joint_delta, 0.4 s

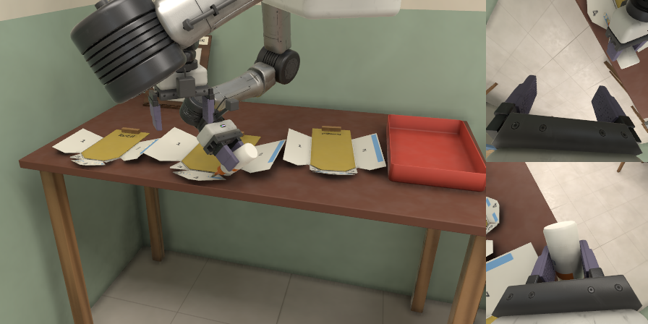R joints -16 22 -31 112 64 -86 -102, 159 -60 70, -45 67 -59, 76 63 15, 41. L joints 66 20 -102 126 60 -88 29, 288 17 214, 0 0 -100, -99 -17 0, 94. Torso joints 513. Base. Camera 357 860 516, -20 -88 -43, -97 22 0

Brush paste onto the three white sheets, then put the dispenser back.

R454502491558485488542494 L499499500500499500500500 B500500500
